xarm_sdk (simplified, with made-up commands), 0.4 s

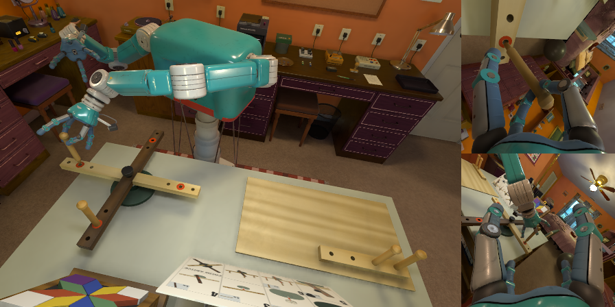R 372 -311 1114, 57 82 -7, 82 -57 -8, 126, tips 0 -73 123, 72 0 123, 0 72 123, -72 0 123. L 584 -136 990, 81 -11 -58, 13 99 0, 10, tips 0 12 122, 76 0 122, 0 -12 122, -76 0 121. Base. Camera 802 525 1510, -63 -29 -72, -49 87 8
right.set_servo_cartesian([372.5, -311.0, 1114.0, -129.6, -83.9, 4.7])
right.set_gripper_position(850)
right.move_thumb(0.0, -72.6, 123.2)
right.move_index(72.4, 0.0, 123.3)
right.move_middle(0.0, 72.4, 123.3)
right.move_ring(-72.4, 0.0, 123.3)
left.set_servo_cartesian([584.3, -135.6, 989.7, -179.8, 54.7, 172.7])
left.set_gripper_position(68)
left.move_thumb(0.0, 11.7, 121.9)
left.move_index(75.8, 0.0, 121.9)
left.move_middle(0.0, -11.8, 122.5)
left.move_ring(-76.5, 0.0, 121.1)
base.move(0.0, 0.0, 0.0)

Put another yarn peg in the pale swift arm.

right.set_servo_cartesian([372.4, -311.0, 1114.1, -129.6, -83.9, 4.7])
left.set_servo_cartesian([584.9, -135.6, 987.4, -179.7, 55.1, 172.8])
left.set_gripper_position(2)
left.move_thumb(0.0, -10.5, 106.3)
left.move_index(75.8, 0.0, 122.0)
left.move_middle(0.0, 20.1, 96.4)
left.move_ring(-76.2, 0.0, 121.3)
